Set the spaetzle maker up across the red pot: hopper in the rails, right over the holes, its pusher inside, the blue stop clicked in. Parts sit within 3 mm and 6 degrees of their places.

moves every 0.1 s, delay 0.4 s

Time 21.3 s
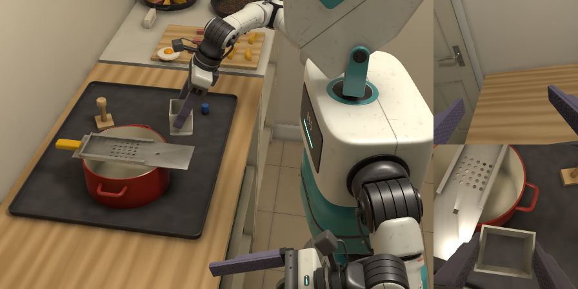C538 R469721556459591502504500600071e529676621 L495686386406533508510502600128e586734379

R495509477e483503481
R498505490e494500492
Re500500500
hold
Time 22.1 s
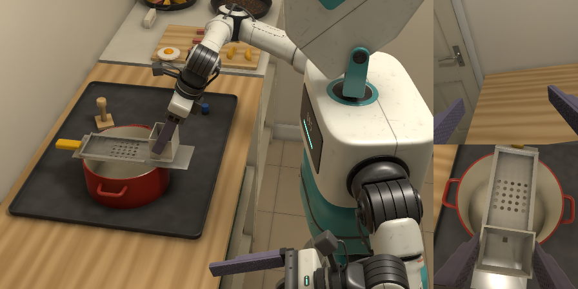C538 R462723535458591507516500599071e507676602 L495686386406533509510502600128e586733379

R498509500
R497509500
R496505500
R495502501
R493501502
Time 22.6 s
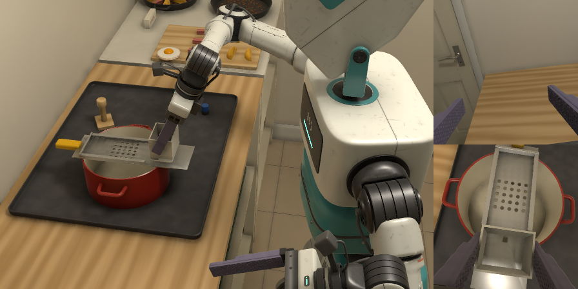C538 R462725535458591507516500599071e507677603 L495686386406533509510502600128e586734379

R491501502
R491501502
R494501501
R497501500500500500500
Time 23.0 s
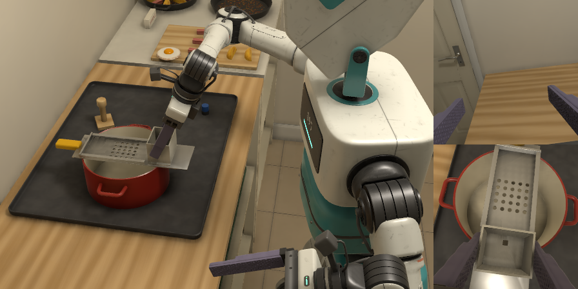C538 R460727535458591507516500599071e507678603 L495686386406533509510502600128e586734379

hold
hold
R491500502
R480500504
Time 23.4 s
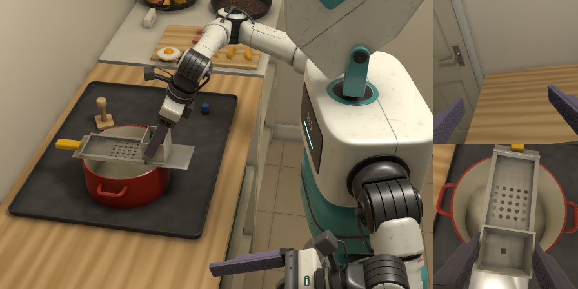C538 R457727536458591507516500599071e507678602 L495686386406533509510502600128e586734379

R472500505
R468500506
R468500507
R472501506
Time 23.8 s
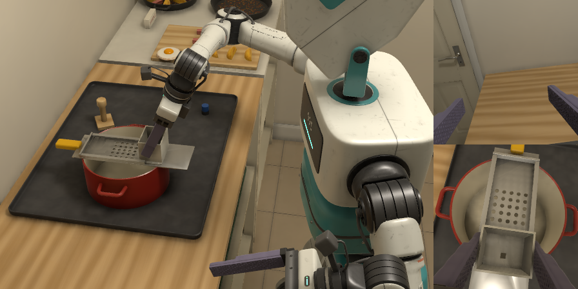C538 R453727537459591507516500599071e506678601 L495686386406533509510502600128e586734379

R479501504
R487500502
R494500501
hold
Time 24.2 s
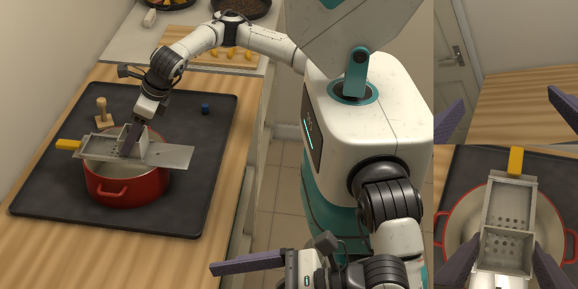C538 R439727539459591507516500599071e504678599 L495686386406533508510502600128e586734379

hold
hold
hold
R500501500
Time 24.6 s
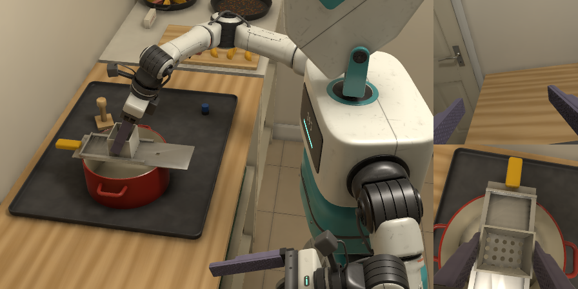C538 R436727539458591507516500599071e503678597 L495686386406533509510502600128e586734379

hold
hold
R500501500500500500519
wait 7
R505488499
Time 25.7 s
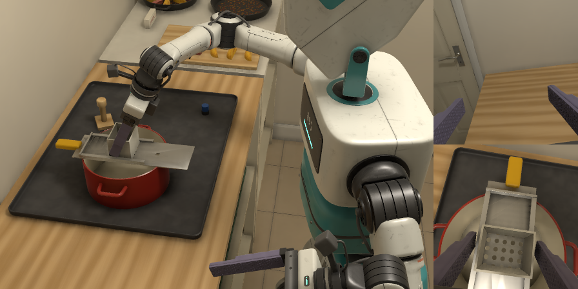C538 R436727539458591507516500599090e503679597 L495686386406533509510502600128e586734379

R510476498
R508468499500496502500
R501464503500492503500e508484509
R493463512500489504500
R486465523500487505500
R482475534500486505500
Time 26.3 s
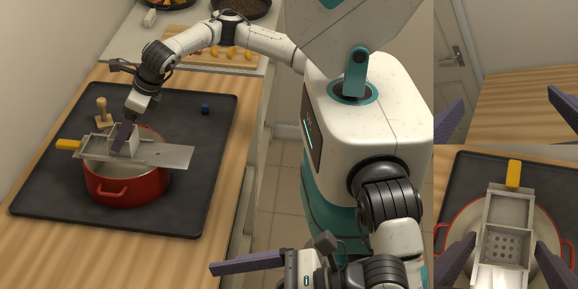C538 R438722539458591507516500599090e504676598 L495686386406533509510502600128e586734379

R482486541499487505500
R484498544499487505500
R486505545500487506500
R488511545500488505500
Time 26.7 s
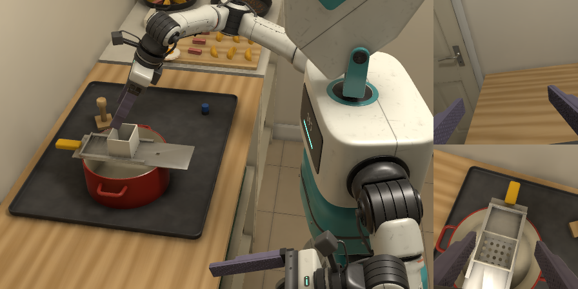C538 R434705546451587498497501600090e511671606 L495686386406533509510502600128e586734378

R490515546500490504500
R492518545500493504500
R493520544500496503500
R494523543500498501500
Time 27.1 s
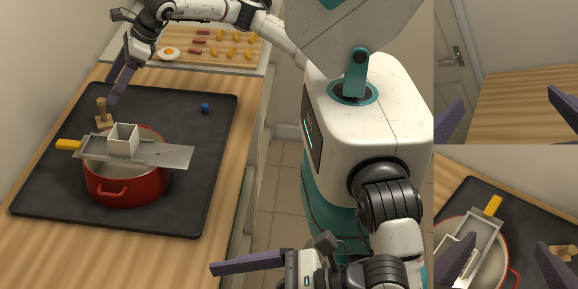C538 R428704563446584488480501598090e519675614 L495686386406533509510502600128e586734378

R495525543
R496526542
R496527540
R495525531
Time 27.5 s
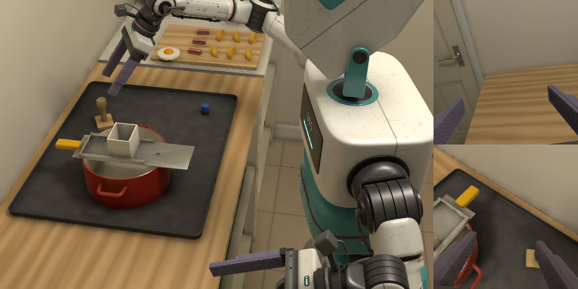C538 R424711583444581482469500595090e529679621 L495686386406533509510502600128e586734378

R495520521
R497511510
R500503503
hold
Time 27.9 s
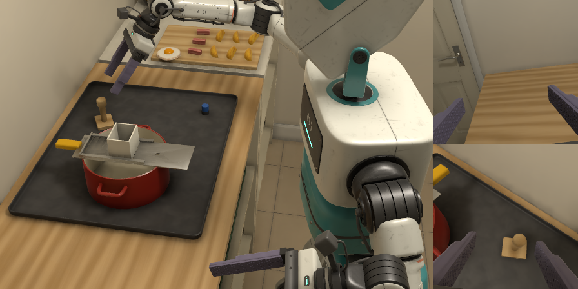C538 R421723601444581481468500595090e532682622 L495686386406533509510502600128e586734378

hold
R493510497500499500460
R485521495501499500460e486503493
R481528494501500499460
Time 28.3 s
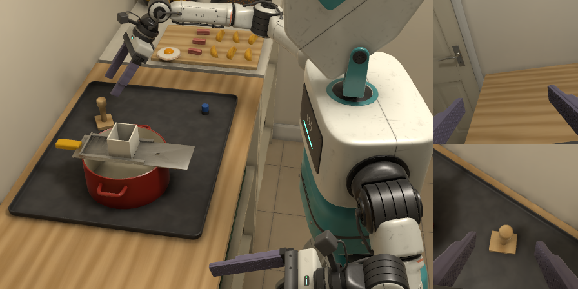C538 R420728607444581481468500595090e532683622 L495686386406533509510502600128e586734378

R481526495500500500468
R486522496
R491514497
R496506498
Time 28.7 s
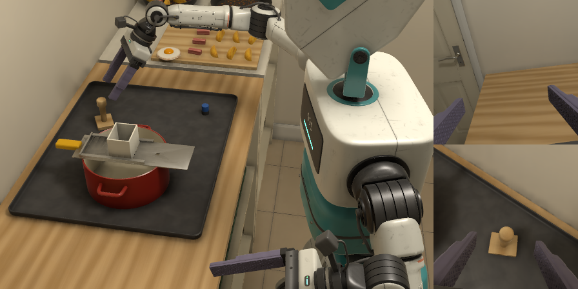C538 R416735606444581481468499595067e527685619 L495686386406533509510502600128e586734378

hold
hold
R500500501
hold
